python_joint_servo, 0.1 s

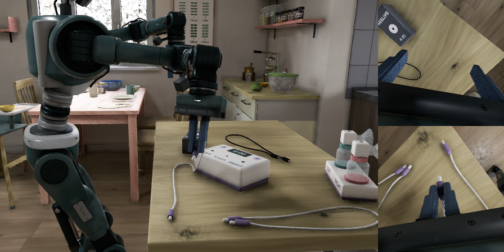R joints 83 2 89 106 -91 -78 -150, 242 -593 141, -20 -20 -96, -68 73 -1, 11. L joints 102 6 -86 88 -78 95 -98, 414 -49 251, 0 0 -100, 0 100 0, 110. Torso joints 446. Base. Camera -81 -1254 374, 40 88 -24, 91 -41 1
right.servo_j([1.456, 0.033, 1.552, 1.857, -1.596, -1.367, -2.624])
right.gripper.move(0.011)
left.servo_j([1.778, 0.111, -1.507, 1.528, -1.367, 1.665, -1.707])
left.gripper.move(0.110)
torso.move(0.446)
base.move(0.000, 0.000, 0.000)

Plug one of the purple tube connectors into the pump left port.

right.servo_j([1.579, 0.052, 1.585, 1.873, -1.587, -1.509, -2.512])
right.gripper.move(0.000)
